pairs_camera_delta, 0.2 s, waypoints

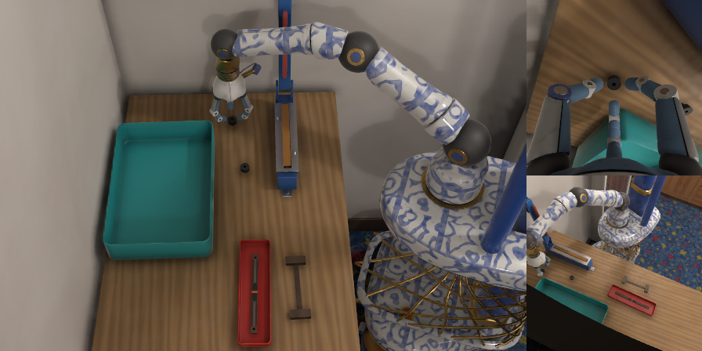R -87 -172 1878, 2 60 80, 12 79 -60, 38, tips 0 -27 146, 23 13 146, -23 13 146. Camera 1448, -2 -60 -80

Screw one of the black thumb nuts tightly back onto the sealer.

position x=+0 y=+0 z=+0 rotation rx=+0.0 ry=-0.8 rz=-0.3 grip=+1 thumb thumb_x=+0 thumb_y=+0 thumb_z=+0 index index_x=+1 index_y=+0 index_z=+0 middle middle_x=-1 middle_y=+0 middle_z=+0
